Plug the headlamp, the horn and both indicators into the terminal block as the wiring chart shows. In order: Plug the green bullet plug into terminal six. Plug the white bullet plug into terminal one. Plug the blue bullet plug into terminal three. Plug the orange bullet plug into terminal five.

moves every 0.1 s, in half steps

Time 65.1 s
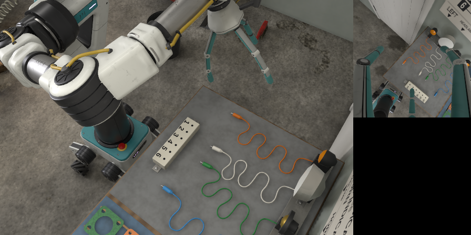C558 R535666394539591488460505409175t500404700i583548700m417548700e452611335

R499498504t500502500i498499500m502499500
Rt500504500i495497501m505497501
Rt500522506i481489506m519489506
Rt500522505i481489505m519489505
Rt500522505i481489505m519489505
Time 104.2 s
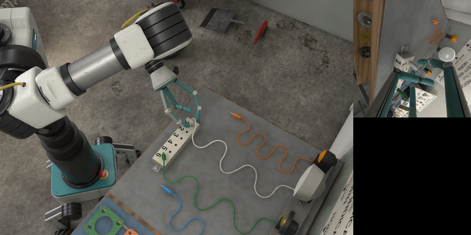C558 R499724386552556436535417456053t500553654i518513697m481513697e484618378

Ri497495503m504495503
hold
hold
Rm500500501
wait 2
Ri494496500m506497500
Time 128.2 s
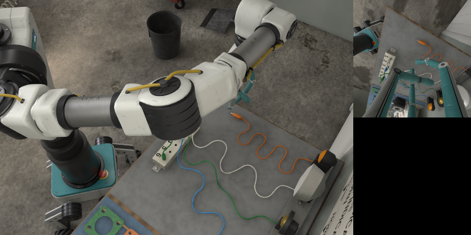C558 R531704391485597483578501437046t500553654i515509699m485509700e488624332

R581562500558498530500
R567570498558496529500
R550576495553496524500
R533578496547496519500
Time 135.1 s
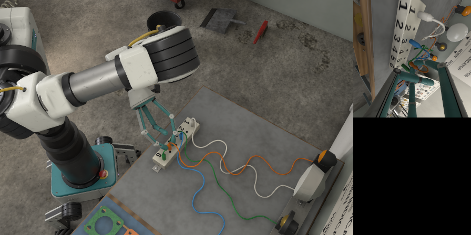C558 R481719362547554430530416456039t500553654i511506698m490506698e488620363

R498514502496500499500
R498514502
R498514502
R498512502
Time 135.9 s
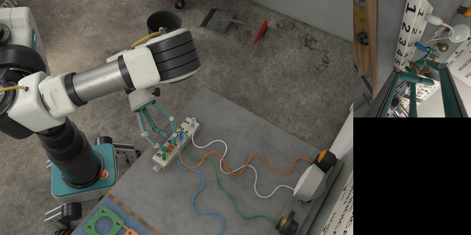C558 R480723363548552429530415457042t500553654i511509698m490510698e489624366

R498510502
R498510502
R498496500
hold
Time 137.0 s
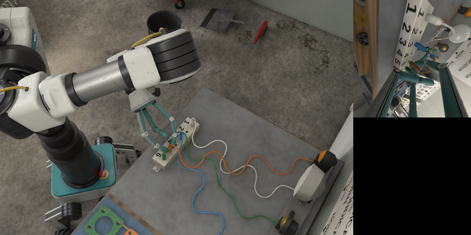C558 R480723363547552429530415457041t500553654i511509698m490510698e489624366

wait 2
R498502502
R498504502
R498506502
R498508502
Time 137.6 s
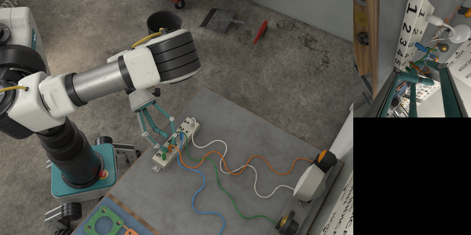C558 R480723363547552429530415457042t500553654i510510698m490510698e489625366

R498508502
R498508502
R498508502
R498510502
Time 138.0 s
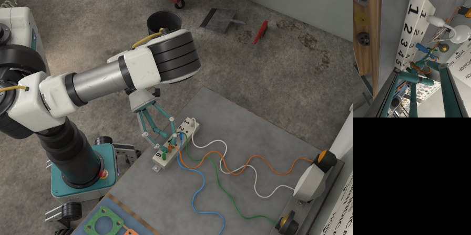C558 R480724363547552429530415458043t500553654i510511698m490512698e489625366

R498498500500500500500
R498496500
hold
hold
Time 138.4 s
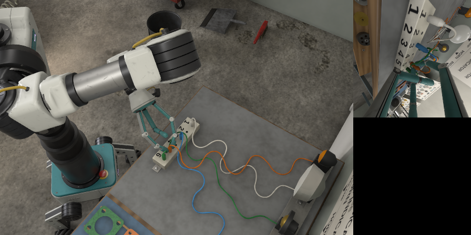C558 R480724363547552429530415458042t500553654i510510698m490510698e489625366

hold
hold
Ri500500501m500500501
Ri499500500m500500501
Ri499500500m501500500
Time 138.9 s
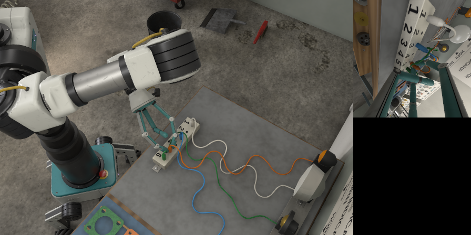C558 R480724363547552429530415458043t500553654i512510699m489511699e489625366

Ri498499498m502498498
Ri496498497m503497497
Ri495497497m503496497
hold
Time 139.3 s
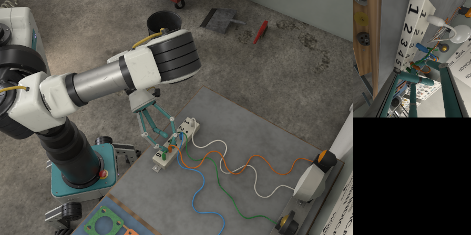C558 R480724363547552429530415458043t500553654i511510698m489510698e489625366

hold
hold
R500482498506500501500
R503468494509500504500
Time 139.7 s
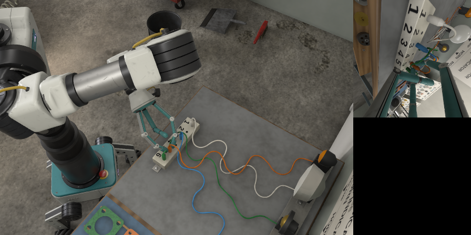C558 R480724363547553429531415457042t500553654i511509697m489509697e489625366

R503468492
R501478496
R500490500502500500500
Ri502504503m498505503
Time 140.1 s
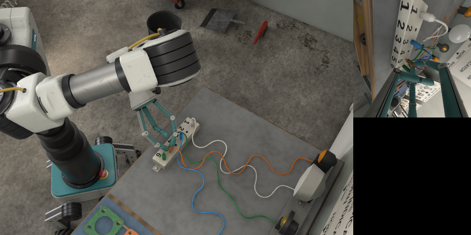C558 R481720362546556431532417454037t500553654i508507696m491507696e488620360

Ri503506504m499506504
Ri503506504m501507503
Ri484488493m516488493
Ri485486493m515486493
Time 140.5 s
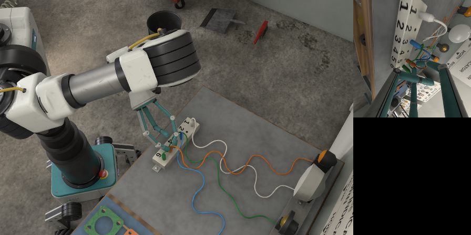C558 R481720362546556431532417454042t500553654i510511700m493511699e488620360

Ri486484493m513483493
Ri486485492m513483492
Ri485486492m513484492
Rm514485491
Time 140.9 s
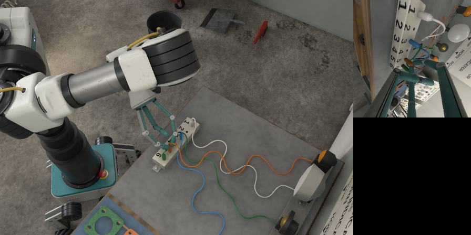C558 R481719362547556431531417454033t500553654i509502697m493501696e488619360

Rm515488492
Ri485491494
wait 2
R498512502
R496516501
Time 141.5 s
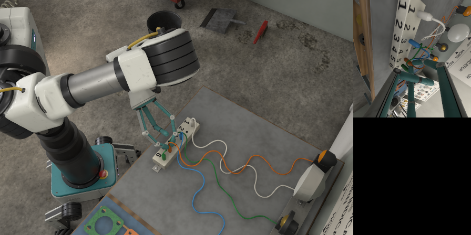C558 R481719362547555431531417454033t500553654i509501697m493500696e488619360

R496520501
R498522502
R498524502
R498526502
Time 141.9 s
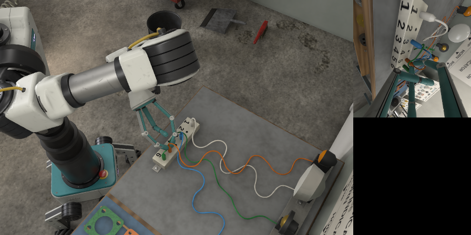C558 R481721362547555431531417454034t500553654i509504697m493502696e488621361

R498524502
R497524504
hold
hold
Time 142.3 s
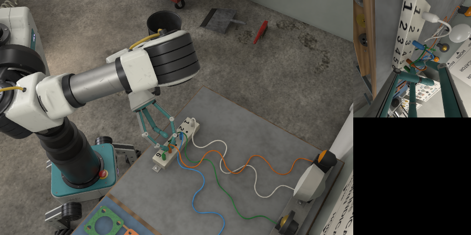C558 R480722362547555431531416455038t500553654i510509698m493506696e489622362

hold
hold
Ri503502500m490506500
Ri505503500m492505499
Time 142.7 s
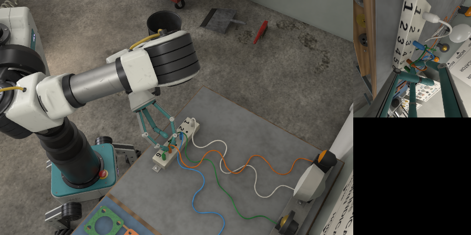C558 R480723362547555431531417454040t500553654i510510698m492507696e489623362

Ri506503500m493504498
Ri503501499m494503499
Ri499498500m498498502
Ri498496501m502496503
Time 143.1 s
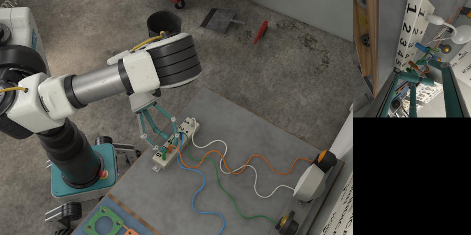C558 R481724362546556431532417454048t500553654i515512698m486512694e489623362

Rm503495503
Ri499498501m500497503
hold
hold
Rm499498501
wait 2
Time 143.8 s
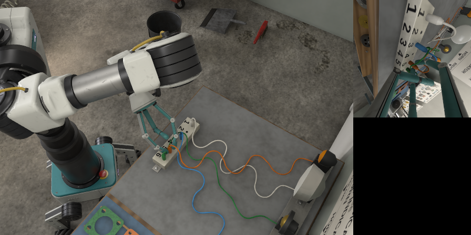C558 R481724362546556431532417454044t500553654i513508699m488510699e489623362

Ri496497500m503496500
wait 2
Ri494496500m503494500
Ri492495499m504491500
Ri490494498m505489499
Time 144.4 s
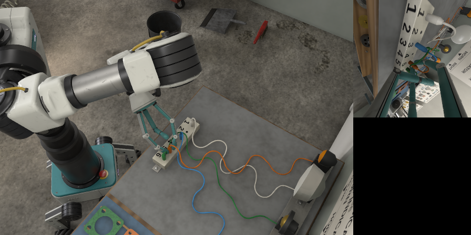C558 R481724362546556431532417454040t500553654i511506701m489507700e489623362

Ri488494496m507488498
Ri487494495m508488497
Ri487495494m509490495
hold
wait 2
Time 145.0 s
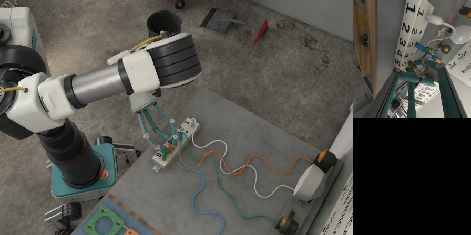C558 R481724362547556431531417454038t500553654i510505700m489503700e489623362

R498494500
R498490498
R498488498
hold
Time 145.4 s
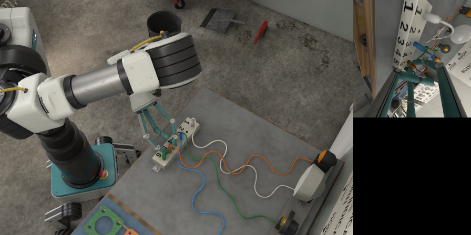C558 R481723362546556431532417454037t500553654i510501699m489500699e489622361

hold
hold
Ri507504500m493504500
Ri509506499m491506499
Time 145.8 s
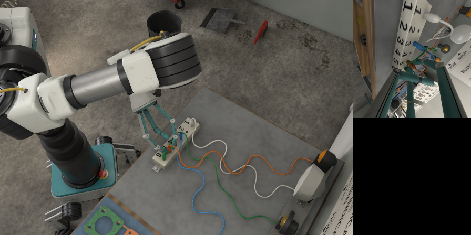C558 R481723362546556431532417454039t500553654i512502699m487500699e489622361

hold
Ri506504500m493506500
Ri500502501m499505501
Ri497502501m501505502
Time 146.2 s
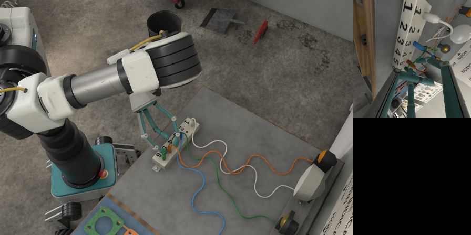C558 R481723362546556432532417454047t500553654i519508699m484505698e489622361

hold
hold
hold
R484452520507498505500
R474404534516494513500e467400456
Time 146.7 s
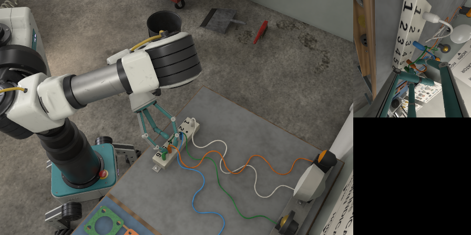C558 R481722362546557432532418453045t500553654i516509699m485507699e488621360

R471360538524490516500m499502500e443352421
R475340528524490516500m500501500e428344388
R485336516522490516500e423370359
R495348503520492516500e416394353
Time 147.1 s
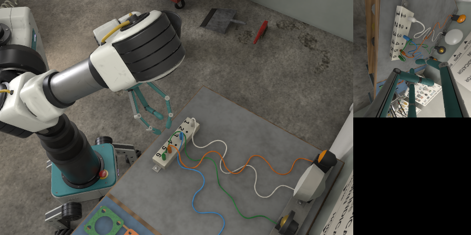C558 R477699368544569443542428445046t500553654i516509699m485509699e478597345

R498390498512494510500e436432393
Re461464442
hold
R499492506
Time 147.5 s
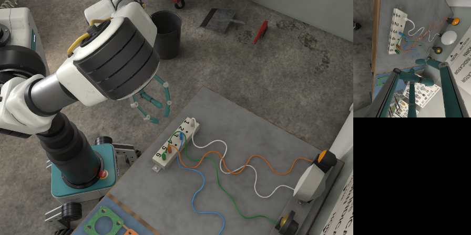C558 R477686368542575448547433442046t500553654i516509699m485509699e470588332

hold
hold
hold
hold
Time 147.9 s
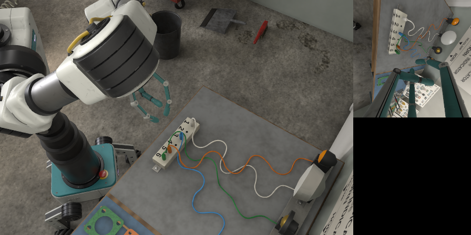C558 R477685368542574448547433442046t500553654i516509699m485509699e470588332

hold
hold
hold
hold
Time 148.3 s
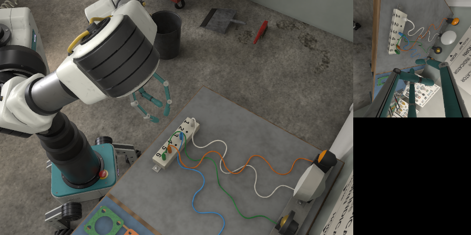C558 R477685368542574448547433442046t500553654i516509699m485509699e470588332

hold
hold
hold
hold
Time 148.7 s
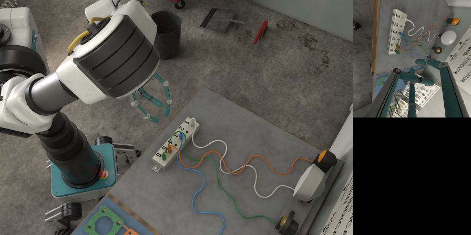C558 R477685368542574448547433442046t500553654i516509699m485509699e470588332

done
